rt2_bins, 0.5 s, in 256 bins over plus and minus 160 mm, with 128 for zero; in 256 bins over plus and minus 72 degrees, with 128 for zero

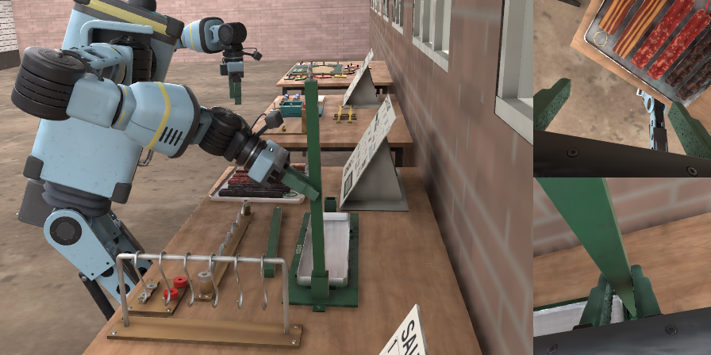R 381 -540 233, 79 -27 -55, -34 -94 -3, 22. L 366 366 275, -1 2 -100, 0 -100 -2, 110. Base. Camera 109 -1550 576, 17 94 -29, 98 -19 -4

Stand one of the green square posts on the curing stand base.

0 132 130 127 127 131 128 254 128 128 128 128 128 128 0 128 128 128
